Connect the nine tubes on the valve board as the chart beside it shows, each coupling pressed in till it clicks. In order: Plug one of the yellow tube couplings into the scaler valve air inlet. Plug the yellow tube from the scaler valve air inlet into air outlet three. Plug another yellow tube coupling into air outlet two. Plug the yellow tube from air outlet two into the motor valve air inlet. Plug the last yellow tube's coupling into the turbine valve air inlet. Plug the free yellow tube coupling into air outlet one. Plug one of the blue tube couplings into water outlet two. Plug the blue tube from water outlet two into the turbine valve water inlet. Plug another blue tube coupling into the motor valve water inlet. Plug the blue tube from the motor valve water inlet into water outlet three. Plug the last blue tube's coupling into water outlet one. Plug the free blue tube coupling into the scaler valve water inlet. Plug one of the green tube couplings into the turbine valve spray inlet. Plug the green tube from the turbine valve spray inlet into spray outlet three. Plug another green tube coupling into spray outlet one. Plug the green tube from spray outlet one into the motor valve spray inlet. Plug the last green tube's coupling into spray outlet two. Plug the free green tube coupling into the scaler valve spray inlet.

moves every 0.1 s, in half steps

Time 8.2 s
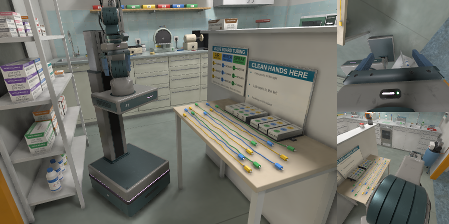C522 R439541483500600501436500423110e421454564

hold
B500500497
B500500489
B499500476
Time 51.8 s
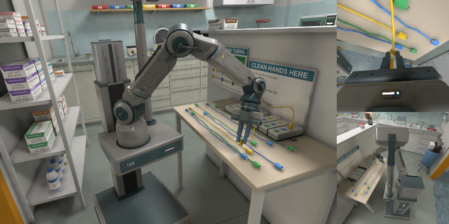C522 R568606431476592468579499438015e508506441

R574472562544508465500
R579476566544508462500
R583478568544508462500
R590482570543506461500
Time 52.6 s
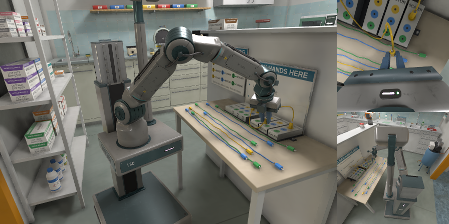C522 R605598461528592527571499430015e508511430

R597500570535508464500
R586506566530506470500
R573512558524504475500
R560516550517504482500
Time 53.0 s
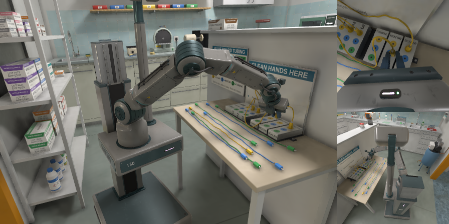C522 R623599475548576544568500426015e517522425

R545516541510502487500
R533514531507502492500
R520510520505502494500
hold
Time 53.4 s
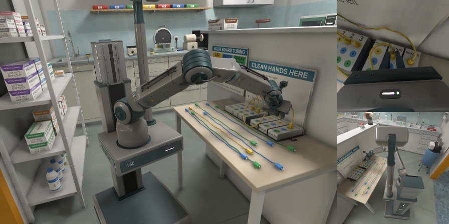C522 R631602482554570548566500425015e522528426

hold
R500500500
hold
hold
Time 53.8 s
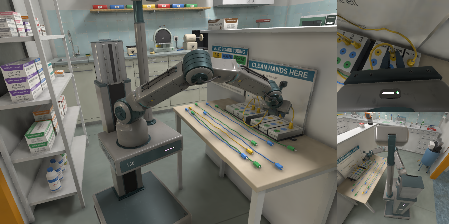C522 R631602482554569548566500425015e522529426

hold
R499512498501500502500
R498524497504500502500
R499526496504500502500
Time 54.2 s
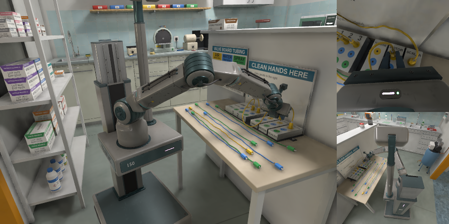C522 R631605482553569549566502425015e523530425

R499522498
R500522503
R500524503
R500530500
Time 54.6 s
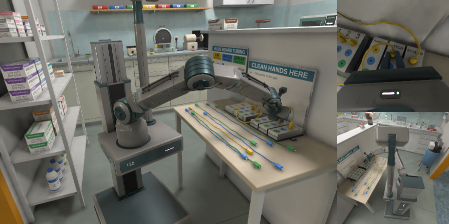C522 R631608482554568550566502425015e524533424

R500534500
hold
hold
R500510500
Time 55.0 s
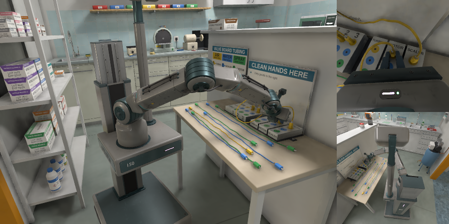C522 R631610482554567550566502425015e524534423

R500500500
R500498500
hold
hold
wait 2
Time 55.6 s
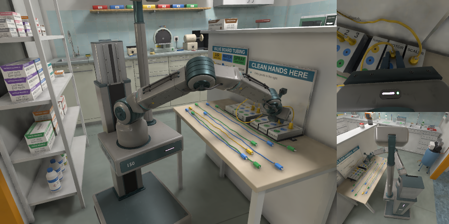C522 R631609482553569549566502425015e524533424

R500496500
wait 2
R499496498500500500510
R499496498500500500509
hold
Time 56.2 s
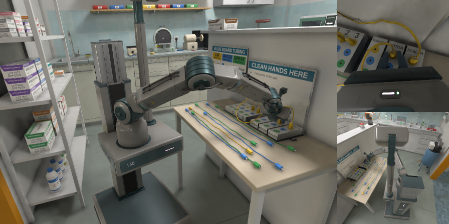C522 R631609482553569549566502425024e524533424

hold
R492492493
R480474483498498501500
R463458467494496502500
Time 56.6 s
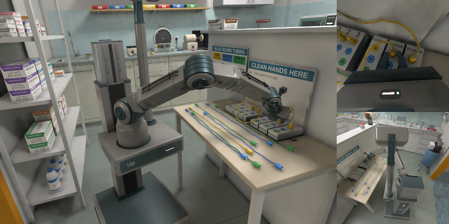C522 R629607480552570549567502426024e522531423

R451448457491492504500
R439448448486486511500
R431458444478480517500
R426472448470474520500
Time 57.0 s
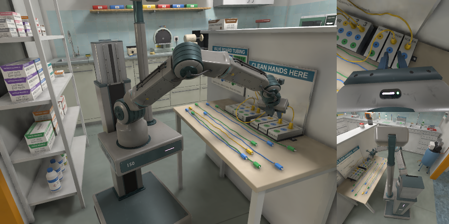C522 R617597469543578545573499432024e512520420

R423488453465470523500
R421498457461468524500
R421504461457468522500e483466528
R421506464457468522500
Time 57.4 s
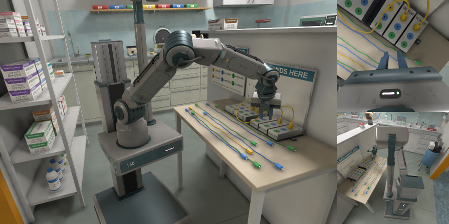C522 R601595460522593529587495451024e507512425

R423506463457468522500
R424508464455468521500
R427506465454468519500
R435508466455468516500
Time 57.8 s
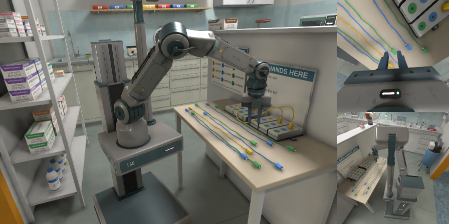C522 R585596452505600501596496473024e503505432

R446512468455470513500
R460516470454470509500
R474520475452468503500
R480522480452468499500
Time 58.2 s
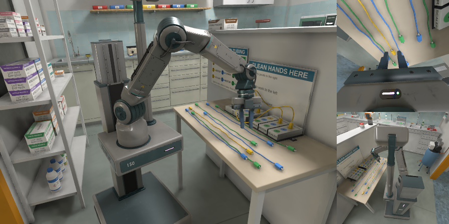C522 R577599446501596473600497494024e501501441

R484522482453468497500
R486522481455468496500
R488524481455470496500
R492524486458472497500
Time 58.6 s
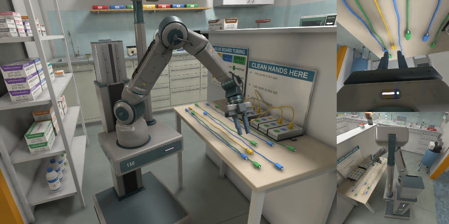C522 R573604441515579441598497521024e503500449

R494526489465476496500
R497522492474482495500
R498518497482488496500
R500510500490494497500
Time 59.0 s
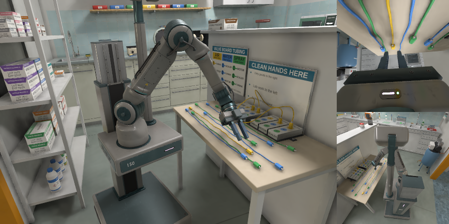C522 R572609440527565429594500535024e508503454

R500504500
hold
hold
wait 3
R504508489
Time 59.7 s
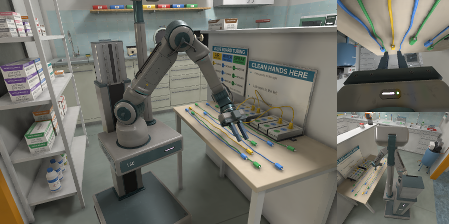C522 R573610440528564429593500536024e509503454

R509518476501502502500
R513526468501504502500
R513526468500504500500
R510524473
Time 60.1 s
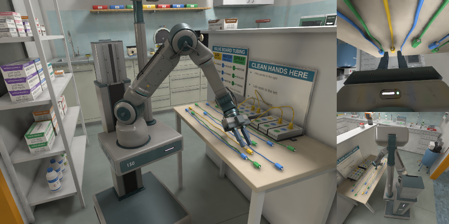C522 R575614434526565428594500534024e512506451

R506518478
R504512485
R503508490
hold
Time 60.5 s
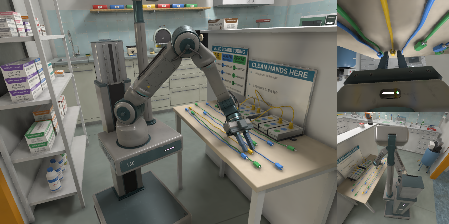C522 R576617430526565428594500534024e514508450

hold
R500498500500500500476
hold
hold
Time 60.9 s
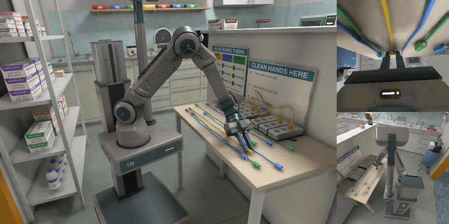C522 R576617430526565428594500534016e514508449

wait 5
R498502501
Re502504493
hold
hold
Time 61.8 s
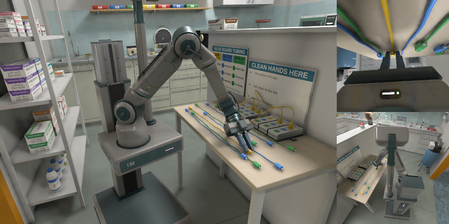C522 R576618430526565428594500534016e514509449

R500500500
R500498500
R500484503507506502500
R499470506512510503500
R502460513522516503500
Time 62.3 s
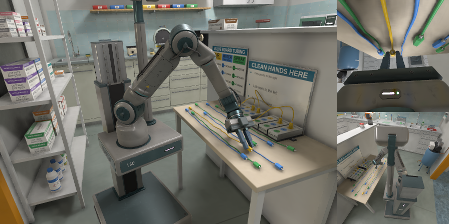C522 R576614431521569431596500529016e512507448

R509462523530522503500
R516466535537526503500
R521472545540528500500
R525476551543530501500
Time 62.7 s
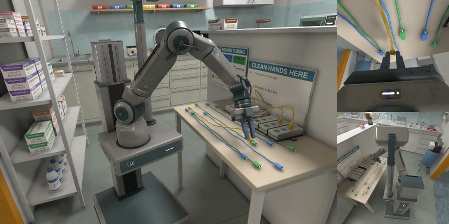C522 R580607439508586449599496509016e508504445

R529478556544530499500
R530480557544532499500
R530480557544532499500
R534480559543530498500
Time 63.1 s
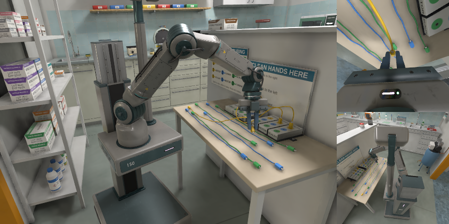C522 R586602452500598478599497485016e510507440

R537482560544530495500
R542486563542530489500
R549490563541532485500
R554494567541532482500
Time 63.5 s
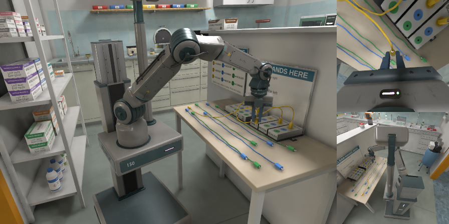C522 R596599465506600508592497462016e512511436

R559496566539532479500
R560496565538532477500
R562494566538530477500
R560496565536528478500
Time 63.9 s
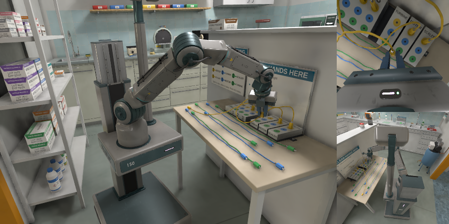C522 R607599478523593528582497443016e515515433

R560502560532528479500
R559508556526524481500
R557512553521518485500
R551514545515514486500
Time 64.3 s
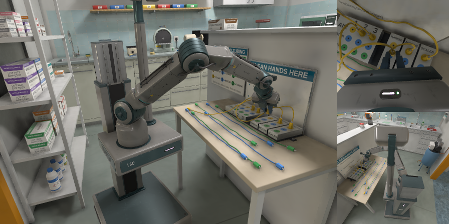C522 R621600491541581541570500429016e520520435

R542516536510512487500
R529512526506508491500
R519508516504504495500
R509502506
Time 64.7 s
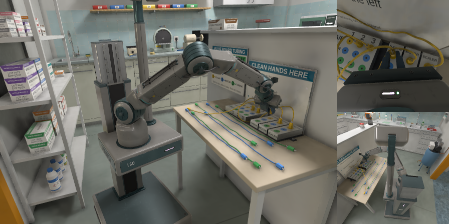C522 R626602496548577542566500425016e524523438

R502500503
hold
R498500501
hold
hold
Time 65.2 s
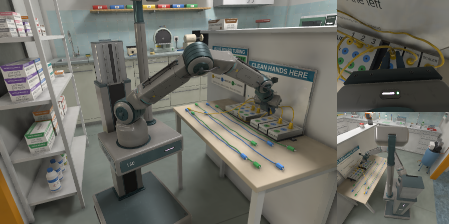C522 R626602496548577542567500425016e524523438

R497510500503500500500
R497520500
R499524498503500500500
R500520500
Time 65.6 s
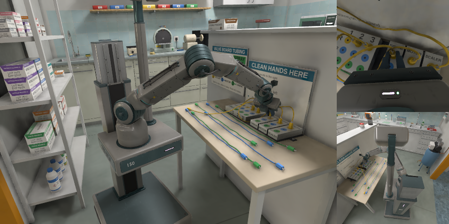C522 R626606496548576544567501425016e525525437

R500520500
R500524500
R500530500
R500534500
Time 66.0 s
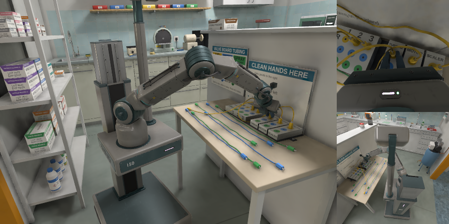C522 R626608496549575544566501425016e526526436

R500532500
hold
R500512500
R500502500
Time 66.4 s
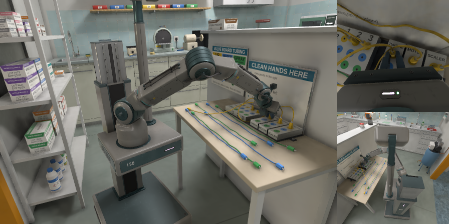C522 R626609496549575544566501425016e526527436

R498498501
hold
hold
R498498501500500500510
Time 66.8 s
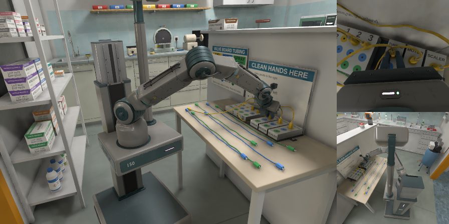C522 R626609496548576544566501425017e526527437

R498498501500500500508
hold
hold
R492490493
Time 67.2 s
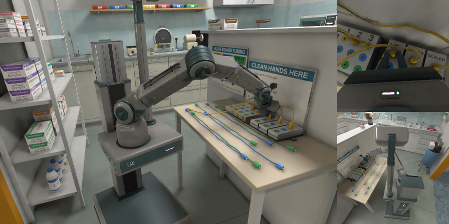C522 R626609497548576544566501425024e526526437

R482474483498502501500
R470456470496506505500
R457446459493512508500
R443448457489518516500e443432517
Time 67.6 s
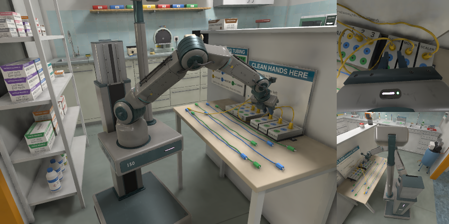C522 R619600490547580538561501421024e519518436

R434456462487526522500
R426474478487532530500
R416486500488536534500
R407498522490538537500
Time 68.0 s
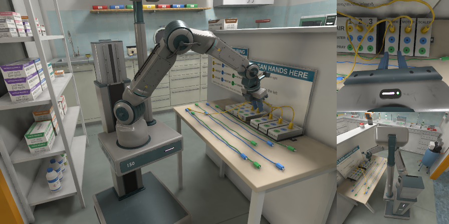C522 R602595486536591520541504409024e507504447

R401504541493540540500
R397506552494540542500
R395506556494538542500
R395504556493538540500
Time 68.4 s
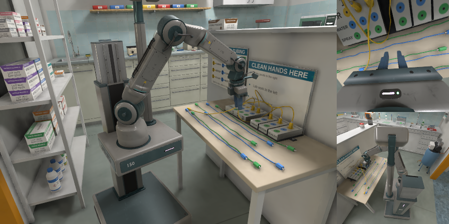C522 R583595495515598510515507401024e502498459

R393504557494538542500
R396506562495538541500
R403508564500540540500
R412512570504540539500
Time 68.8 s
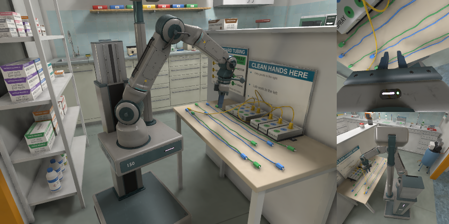C522 R560596509486599506481504402024e500497466

R420516577511538539500
R430520584516538538500
R438520588519538536500
R442522590522538536500
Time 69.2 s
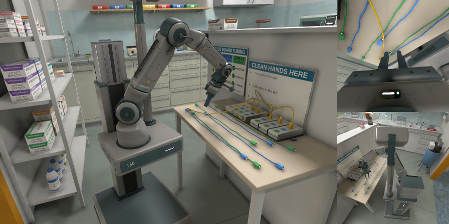C522 R545600526465591524454505412024e504500469

R444522592523540535500
R447522589522540533500
R452522586522538533500
R459524573523536531500
